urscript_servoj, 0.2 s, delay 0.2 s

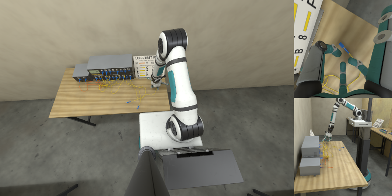R joints -9 53 114 -104 11 -42, 558 35 48, 28 -14 -95, -86 41 -31, 26, tips 0 -20 132, 113 -37 129, 13 17 133, -13 18 133, -111 -36 131. Torso joints 867. Base. Camera 3 182 950, 41 -3 -91, -8 -100 0
servoj([-0.1601, 0.9280, 1.9948, -1.8135, 0.1860, -0.7396])
rq_move(213)
set_thumb([0.000, -0.020, 0.132])
set_index([0.113, -0.037, 0.129])
set_middle([0.013, 0.017, 0.133])
set_ring([-0.013, 0.018, 0.133])
set_little([-0.111, -0.036, 0.131])
set_torso([0.867])
set_base([0.000, 0.000, 0.0000])

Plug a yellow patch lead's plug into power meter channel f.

servoj([-0.1549, 0.9313, 1.9911, -1.8283, 0.1768, -0.7336])
rq_move(229)
set_thumb([0.000, -0.015, 0.129])
set_index([0.107, -0.035, 0.134])
set_middle([0.009, 0.012, 0.129])
set_ring([-0.009, 0.012, 0.129])
set_little([-0.108, -0.035, 0.133])
set_base([0.000, 0.000, -0.0002])
